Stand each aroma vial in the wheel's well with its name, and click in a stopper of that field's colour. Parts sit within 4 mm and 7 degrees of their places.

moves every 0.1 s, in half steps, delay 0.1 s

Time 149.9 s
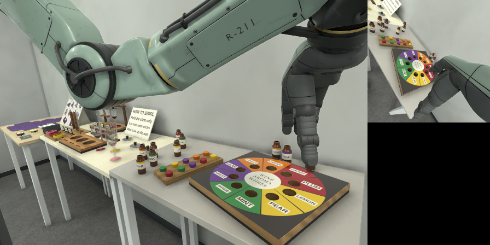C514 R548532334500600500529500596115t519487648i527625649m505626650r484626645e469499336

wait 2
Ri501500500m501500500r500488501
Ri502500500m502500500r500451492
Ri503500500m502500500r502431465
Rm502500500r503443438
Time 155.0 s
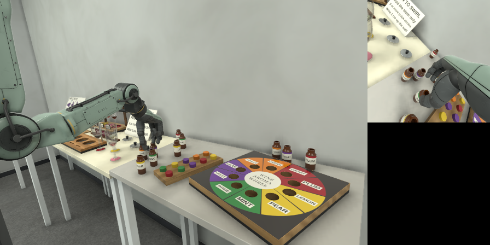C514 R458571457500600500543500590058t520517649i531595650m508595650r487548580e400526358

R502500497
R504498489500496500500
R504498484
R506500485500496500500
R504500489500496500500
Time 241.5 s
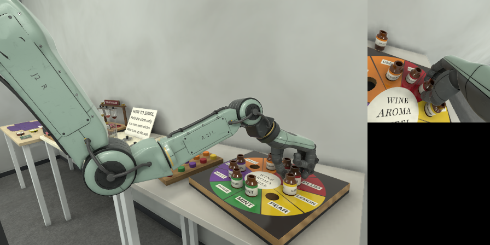C514 R576580388517599502598483512030t520529649i531577650m508578650r487552568e459544348

R500488500t500491500i500512500m500512500r500497508
R502470501t500491500i500512500m500512500r500497508
R502444513500502497500t500494500r500499506
R505430531t500498500
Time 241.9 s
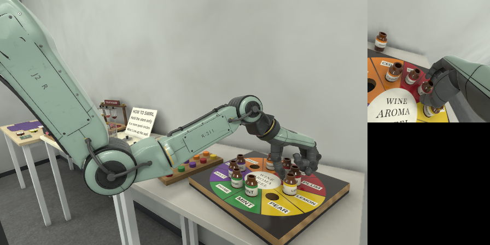C514 R576577388517599502598483512052t519519649i531591650m508591650r487549576e459544349

R511444560498504496500r500500502
R516466588501506493500
R520486602501508493500
R520494605499508492500
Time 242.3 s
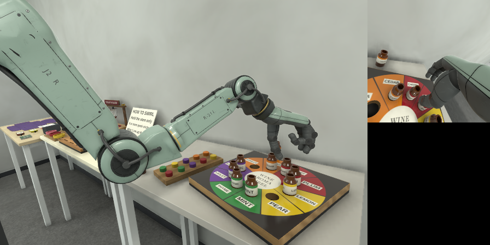C514 R579565403521598502597479508058t519517649i531594650m508595650r487548579e466539359

R520496605501508490500
R517498605501508490500
R517498605501508490500
R519498604501506490500
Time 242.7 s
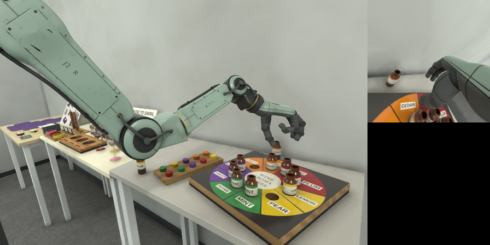C514 R584564426528596500596472501058t519517649i531595650m508595650r487548579e472531373

R519504594501506490500
R516510580501506493500
R509516550501504496500
R504520520
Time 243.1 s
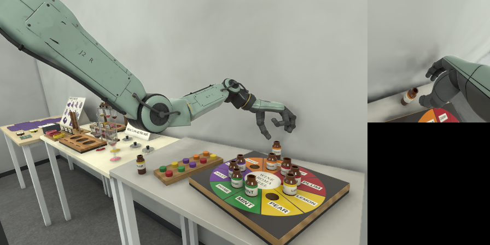C514 R588565444533594498594467497058t519517649i531595650m508595650r487548579e477523383

R500518500
R501508498
R500504500
R500502500
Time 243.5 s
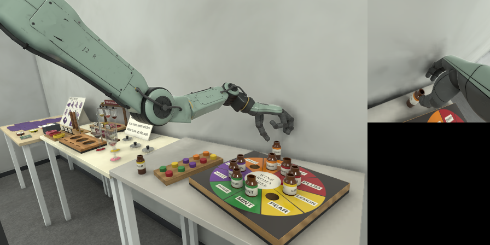C514 R588568447534594498594466496058t519517649i531595650m508595650r487548579e477520386

hold
hold
R500508500
R500518500
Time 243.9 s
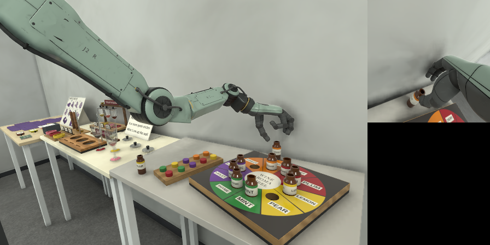C514 R588568447534594498594466496058t519517649i531595650m508595650r487548579e477521385

R499532502
R499540502
R500546500
R500542500
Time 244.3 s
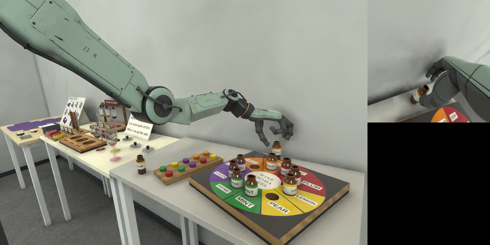C514 R588575447534594498594466496058t519517649i531595650m508595650r487548579e478520386

R498534499
R500522500
R500510500
hold
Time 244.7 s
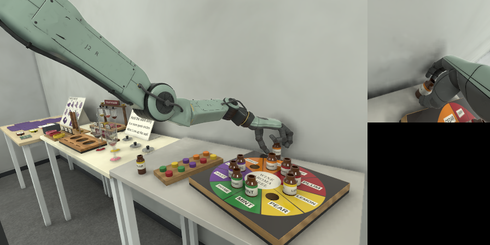C514 R588583447534594498594466496058t519517649i531595650m508595650r487548579e479518387

hold
hold
Rt500504500i500496500m500496500
Rt500506500i500495500m500494500
Ri500495500m500494500
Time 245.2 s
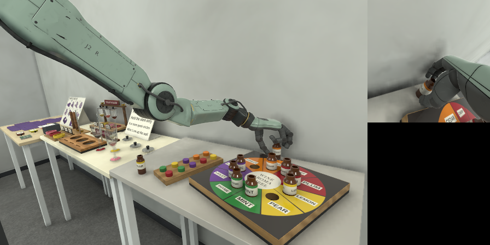C514 R588583447534594498594466496054t519519649i531592650m508593650r487548579e479518387

Rt500505500i500495500m500494500
Rt500504500i500495500m500494500
Rt500504500i500495500m500494500
Rt500505500i500495500m500494500
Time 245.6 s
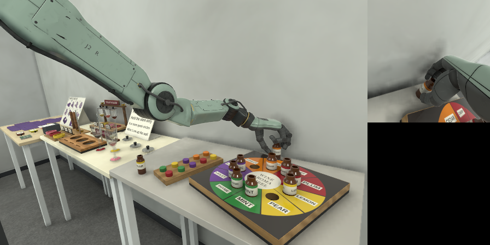C514 R588583447534594498594466496039t520526649i531585650m508584650r487548579e479518387

Rt500505500i500495500m500494500
Rt500505500i500495500m500494500
Rt500505500i500495500m500494500
Rt500500499i500495500m500499499
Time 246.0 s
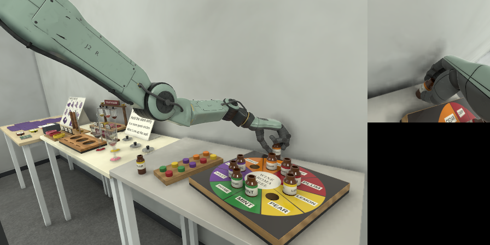C514 R588583447534594498594466496030t520530649i531579650m508578651r487548579e479518387

Ri500494500
Rt500506499i500499500m500496499
Rt500512498i500499499m500494498r500500498
Rr500500496
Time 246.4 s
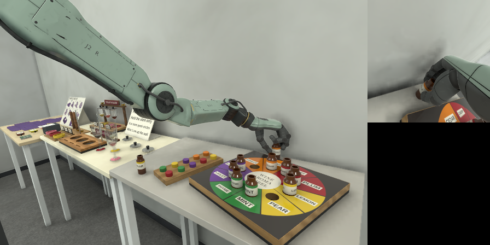C514 R588583447534594498594466496028t520530649i531577650m508578651r487548579e479518387

Ri499497499m500494498
Rr500500496
Rr500500497
Rr500500497
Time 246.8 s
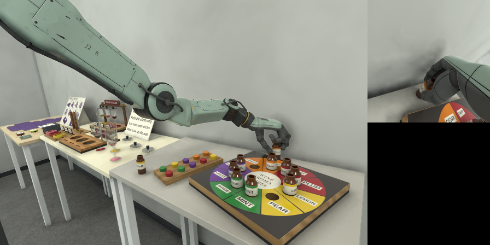C514 R588583447534594498594466496027t520530649i531577650m508578650r487548574e479518387

Rt501510498r500501497
Rr500501497
R500492500t501511498r500501497
R500480500i500496499r500501497
R498468496500496500500t500511498m500493498r500501498
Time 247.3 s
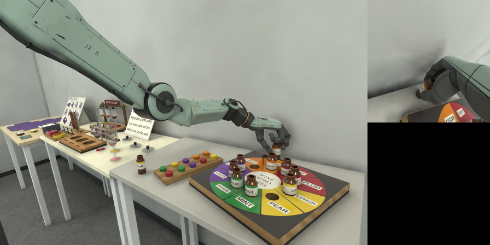C514 R588582447534594498594466496027t520530649i531577650m508577650r487549570e479518387

R491456489500492500500r500502499
R486452485500488500500t500513498i499496499
R479464479500480500500t500513497r500501499
R469482468500472500500
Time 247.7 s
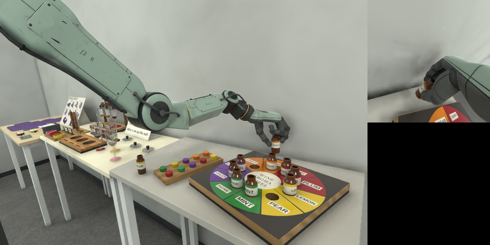C514 R586573445534594501594466502027t520530649i531576650m508577651r487552568e475524382

R463494463500466500500
R463494463500464500500
R462496462500464500500
R463498460500464500500
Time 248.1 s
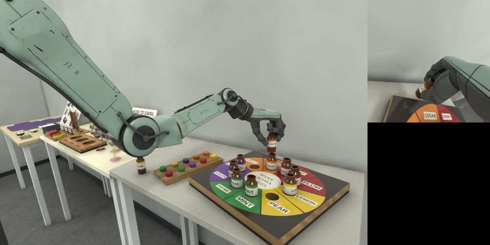C514 R579570438533594508591466524027t520531649i531577650m508577651r487552567e467536369

R465498461502464501500
R463496463502466501500
R463498463502466501500
R463498463502464501500
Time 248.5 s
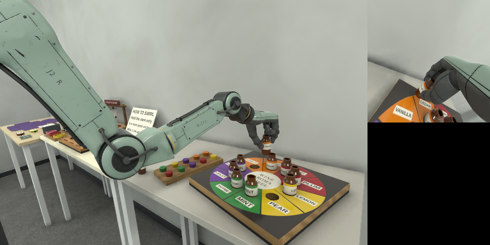C514 R570569430530594517581466548027t520531649i531577650m508577651r487552567e460542358

R463498463500464500500
R463498463499464502500
R466502466500466503500
R469510468500468503500
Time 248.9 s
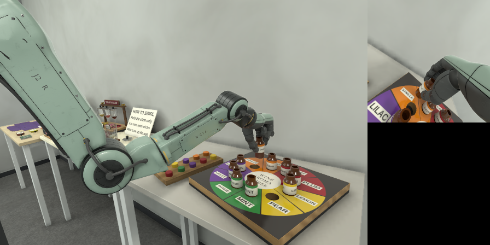C514 R562568423525594524565466568027t520531649i531577650m508577651r487552567e456545350

R478518476500478503500
R491520489500490503500
R497520497
R500512500
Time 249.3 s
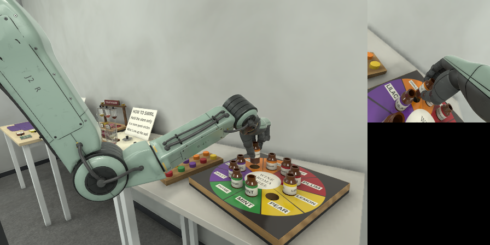C514 R557571418520594528553466578027t520531649i531577650m508577651r487552567e455546347

R500506500500500500500
hold
R500502500
hold
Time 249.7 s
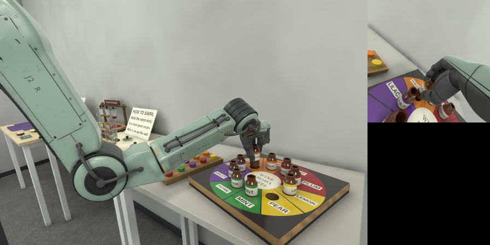C514 R557573418519594528553466578027t520531649i531577650m508577651r487552567e454546347

R500500500
hold
hold
R500504497
R500510497
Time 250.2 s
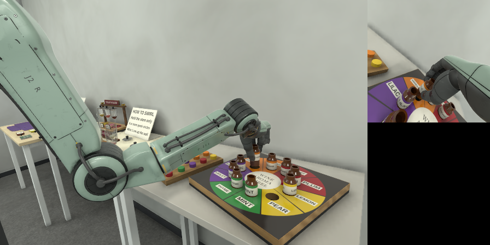C514 R557573418519594528553466578027t520531649i531577650m508577651r487552567e454546347

R500518497
R500522500
R500524500
R500522500
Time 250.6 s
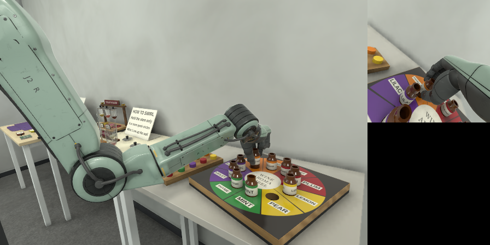C514 R557577418519594528553466578027t520531649i531577650m508577651r487552567e454546346

R500516500
hold
hold
hold
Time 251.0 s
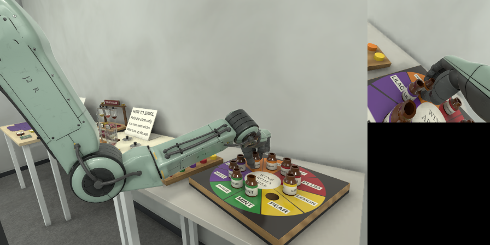C514 R557580418519594528553466578027t520531649i531577650m508577651r487552567e454546346

R500500500t501509498i500497499m499495498
R500502500t500503500i500499500m500499500
Rt500499500i500501500m500501500
hold
Rt500499500i500501500m500501500
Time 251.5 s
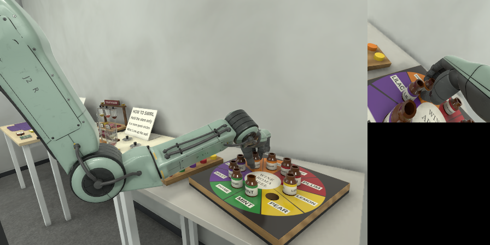C514 R557580418519594528553466578029t520529649i531578650m508579651r487552567e453546346

Rt500499500i500501500
Rt500496500i500503500m500503500
R500498500t500494500i499508500m500509499r500498504
R500488500t500492500i499510500m500511499r500498506
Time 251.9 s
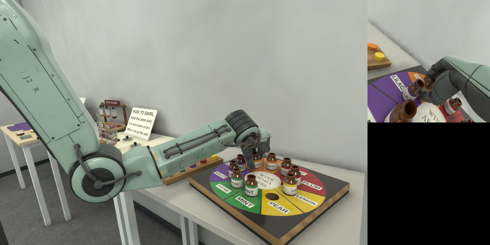C514 R557581418519594528553466578033t520528649i531580650m508580651r487552567e453546346

R500472500t500492500i500511500m500510500r500499507
R497446500t500493500i500509500m500508500r500499507
R487426502499498502500t500496500m500504500r500499506
R465422507497496503500t500499500r500499504
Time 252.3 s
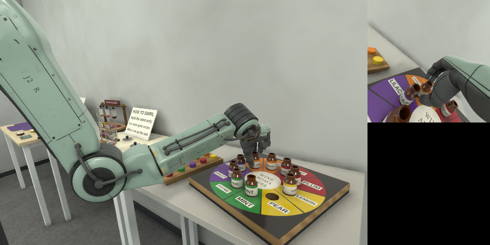C514 R557574417519594528553466578055t520518649i531593650m508593650r487549575e454546346

R440432511495496503500
R417458516493496505500r500500501
R405482518493494505500
R401500520492494506500
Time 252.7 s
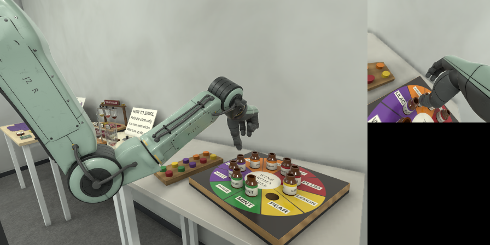C514 R544560420517595525552470580058t520517649i530595650m508595650r487549579e450547347

R399506521492494506500
R399508521492494506500
R398508520492494506500
R398510520492492506500
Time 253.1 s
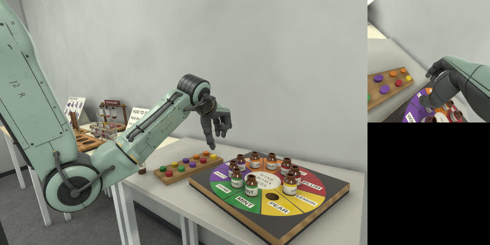C514 R519561424512597519549477584058t520517649i530595650m508595650r487549580e436550343

R401510520492492506500
R401508520492494506500
R401508520492494506500
R401508520492494506500
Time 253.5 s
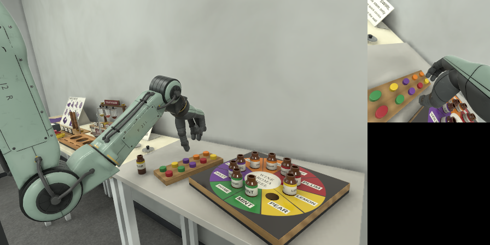C514 R499562428508599514546484587058t520517649i530595650m508595650r487549580e429551340

R401508520492494506500
R398508520492494506500
R401508520492494506500
R401508520490492505500
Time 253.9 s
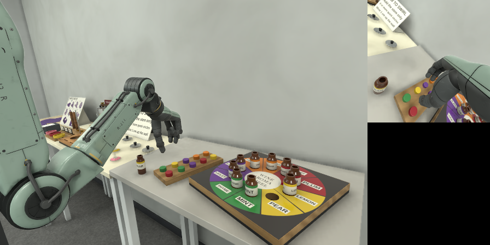C514 R477564432504600508543491590058t520517649i530595650m508595650r487549580e424551336

R401508520492492503500
R411514518493494505500
R426520515495496506500
R455522509
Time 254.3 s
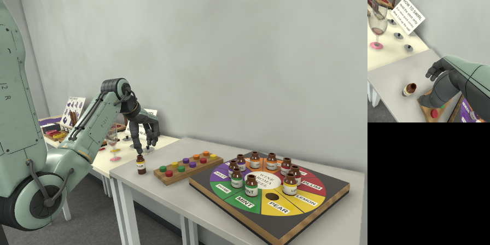C514 R455567436502600501539498592058t520517649i530595650m508595650r487549580e424551334

R485520503499498502500
R499516502
R500508500
R500504500
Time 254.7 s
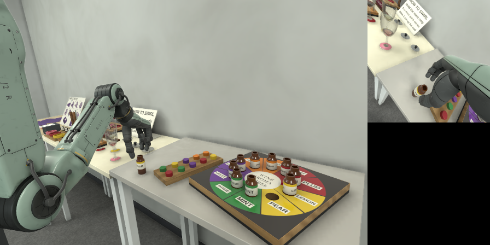C514 R449571437501600500537500593058t520517649i530595650m508595650r487549580e423551332

hold
hold
hold
R500508500t500504500i500496500m500496500
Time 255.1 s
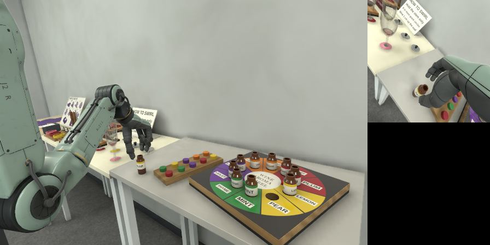C514 R449571437500600500537500593058t520517649i530595650m508595650r487549580e423551332

R500518500t500505500i500495500m500494500
R499532502t500505500i500495500m500494500
R500540503t499505500i500494500m500494500
R502534501t499505500i500494500m500494500
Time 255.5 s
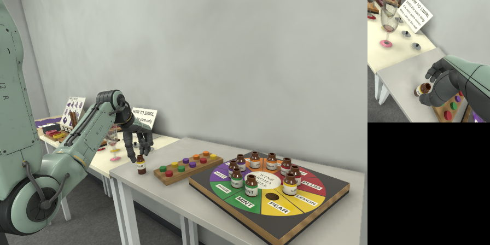C514 R449577437500600500537500593047t520522649i530590650m508588650r487549580e423551331

R500524500t500505500i500494500m500494500
Rt500506500i500494500m500494500
Rt500506500i500494500m500494500
R500500500t500506500i500494500m500494500
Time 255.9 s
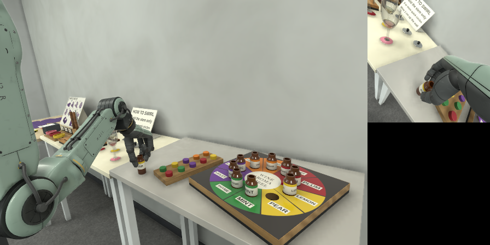C514 R449581437500600500537500593031t519530649i530580650m508580650r487549580e422551329

Rt500506500i500494500m500494500
Rt500501499i500494499m500499499
Ri500494500
Rt500508498i500498499m500496498
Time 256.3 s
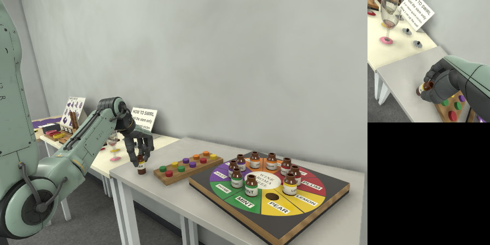C514 R449581437500600500537500593027t519530649i531575650m508578650r487549580e422551329

Rt501513498i500498499m500494499r500500497
Rr500500496
Ri499496499
Rt500510498m499494498r500500497
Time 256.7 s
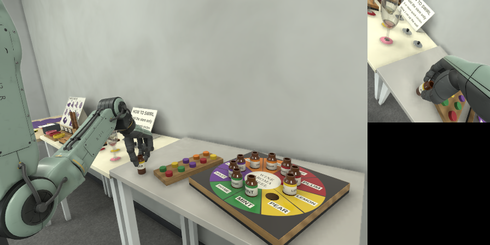C514 R449581437500600500537500593025t520532649i531576650m509578651r487549576e422551329

Rr500500497
hold
Rt501510498r500501497
hold
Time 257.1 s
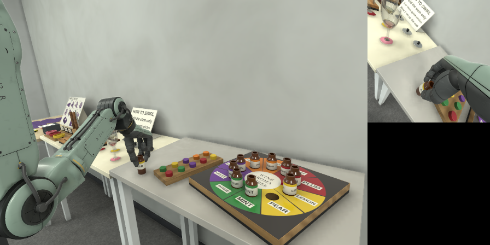C514 R449581438500600500537500593025t520532649i531576650m508577650r487549573e422551329

Rm500494498r500501497
R502502501
Rt500510498r500501498
hold
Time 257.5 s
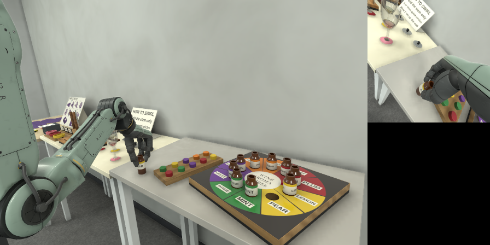C514 R449581438500600500537500593025t520532649i531576650m508577650r487550570e422551329

hold
R500488500t500511498i499495499m500493498r500501499
R501472498t500513497
R505446497t500510498i500496499m500494498
R515426492
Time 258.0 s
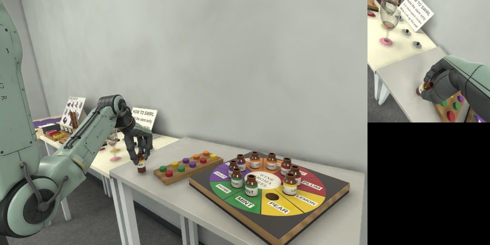C514 R450577437500600500537500593025t520532649i530575650m508577651r487552568e423551331

R534420479t500511498
R554426468t500512497i499495498
R571444458499498502500t500513496m500493497
R583466450t501513497r500500499
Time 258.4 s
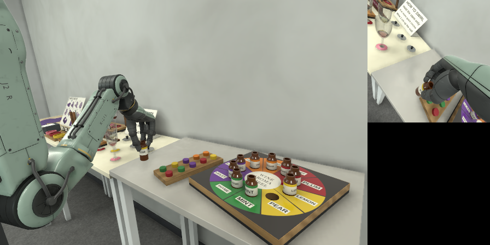C514 R457562433500600500537500593024t520532649i531575650m508577651r487552568e424551335

R587482448500498500500m500492497
R587490448
R587494448498498499500
R588494447
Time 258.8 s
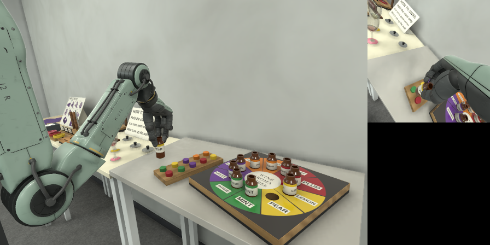C514 R475557422499600501536500593023t520533649i531574649m509577650r487552567e426551338

R588494447
R588494447498498499500
R590494445
R590494445
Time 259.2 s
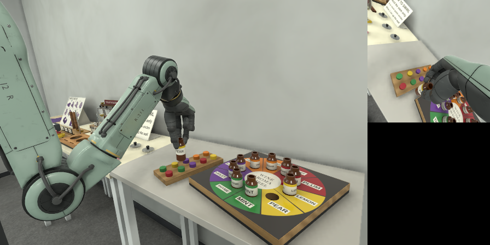C514 R497555409499600501534500594023t520533649i531574649m509577650r487552567e435550342

R588492447498498499500
R588492447
R590494448
R588494447498498499500
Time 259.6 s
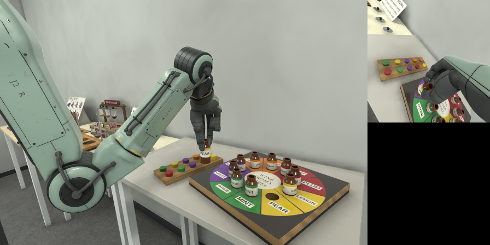C514 R514554398500600500533500594023t520533649i531574649m509577650r487552567e445549343

R588492447
R588494447
R586498447
R586504447498498499500
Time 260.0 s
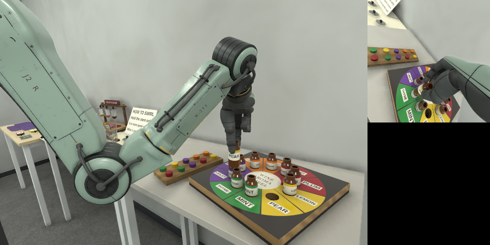C514 R534553386500600500532500595023t520533649i531574649m509577650r487552567e460544342

R578522453
R565546461
R544564474
R520572486
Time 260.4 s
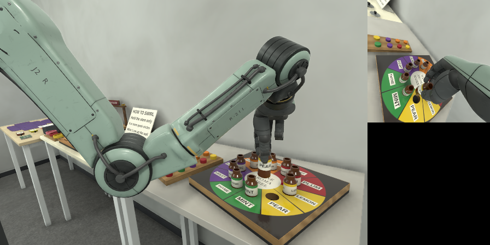C514 R553560375499600500531500595023t520533649i531574649m509577650r487552567e471540339

R507558495500500497500
R500534500
R499516502
R499510502
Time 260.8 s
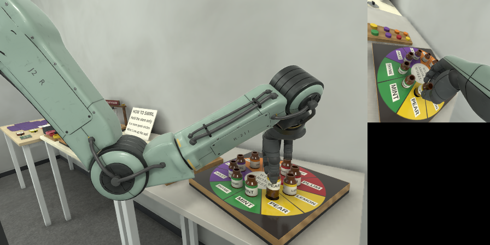C514 R554571374500600500530500595023t520533649i531574649m509577650r487552567e469541338

hold
hold
R499500502
hold
